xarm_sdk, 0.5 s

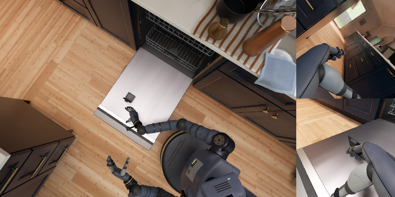R 684 -29 98, 53 28 -80, 56 -83 8, 96, tips 15 -12 123, 21 106 124, 4 106 125, -13 107 122, -28 104 102. L 539 197 454, 52 -85 11, -85 -52 0, 96, tips 15 12 123, 21 -106 124, 4 -106 125, -13 -107 122, -28 -104 102. Camera 533 -116 1492, 5 -9 -99, -84 -54 0
right.set_servo_cartesian([684.1, -29.2, 98.4, 174.2, -36.6, 37.4])
right.set_gripper_position(850)
right.move_thumb(15.0, -12.1, 123.1)
right.move_index(21.1, 105.7, 124.2)
right.move_middle(4.0, 106.3, 125.3)
right.move_ring(-12.5, 106.7, 121.6)
right.move_little(-28.1, 104.4, 102.2)
left.set_servo_cartesian([539.5, 196.8, 454.1, 2.2, -83.5, 119.5])
left.set_gripper_position(850)
left.move_thumb(15.0, 12.0, 123.1)
left.move_index(21.1, -105.6, 124.2)
left.move_middle(4.0, -106.2, 125.3)
left.move_ring(-12.6, -106.9, 121.5)
left.move_little(-28.1, -104.4, 102.2)

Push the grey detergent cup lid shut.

right.set_servo_cartesian([732.8, -69.2, 92.6, 174.1, -36.8, 37.4])
left.set_servo_cartesian([539.4, 196.7, 453.9, 1.9, -83.5, 119.8])
